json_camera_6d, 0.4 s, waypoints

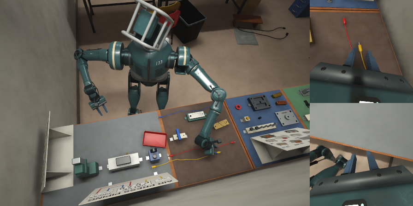R -379 71 1248, 26 76 60, -79 52 -32, 32. L 419 325 1160, 66 43 62, -14 88 -46, 32. Base. Camera 1223, 5 -46 -89
{"right": {"position": [-0.379, 0.071, 1.248], "rotation": [0.556, 0.389, -0.735, -0.791, 0.520, -0.324], "gripper": 0.032}, "left": {"position": [0.419, 0.325, 1.160], "rotation": [0.740, -0.215, -0.638, -0.142, 0.877, -0.460], "gripper": 0.032}, "base": [0.000, 0.000, 0.000]}

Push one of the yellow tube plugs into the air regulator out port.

{"right": {"position": [-0.378, 0.071, 1.248], "rotation": [0.556, 0.389, -0.734, -0.791, 0.520, -0.324], "gripper": 0.032}, "left": {"position": [0.446, 0.350, 1.201], "rotation": [0.739, -0.214, -0.639, -0.143, 0.877, -0.459], "gripper": 0.032}, "base": [0.000, 0.000, 0.000]}
